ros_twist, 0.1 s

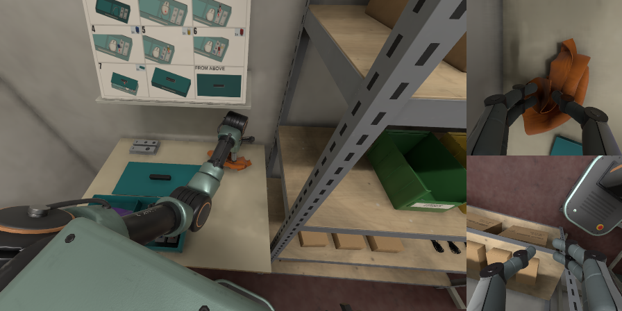R 221 -258 775, 17 -5 -98, -55 83 -14, 26, tips 0 -22 145, 12 21 147, -12 21 146. L 630 236 849, 20 13 -97, -88 -42 -24, 22, tips 0 20 145, 12 -19 147, -12 -19 146. Base. Head 22 50. Camera 124 29 1490, 60 24 -77, 37 -93 0

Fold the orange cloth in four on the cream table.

right_twist: {linear: {x: 0.000, y: 0.000, z: 0.000}, angular: {x: 0.00, y: 0.00, z: 0.00}}
right_gripper: {position: 0.026}
right_thumb: {thumb_x: 0.000, thumb_y: 0.000, thumb_z: 0.000}
right_index: {index_x: 0.000, index_y: 0.000, index_z: 0.000}
right_middle: {middle_x: 0.000, middle_y: 0.000, middle_z: 0.000}
left_twist: {linear: {x: 0.003, y: 0.005, z: -0.028}, angular: {x: 0.00, y: 0.00, z: 0.00}}
left_gripper: {position: 0.022}
left_thumb: {thumb_x: 0.000, thumb_y: 0.000, thumb_z: 0.000}
left_index: {index_x: 0.000, index_y: 0.000, index_z: 0.000}
left_middle: {middle_x: 0.000, middle_y: 0.000, middle_z: 0.000}
cmd_vel: {linear: {x: 0.000, y: 0.000}, angular: {z: 0.00}}
head: {pan: 0.00, tilt: 0.00}
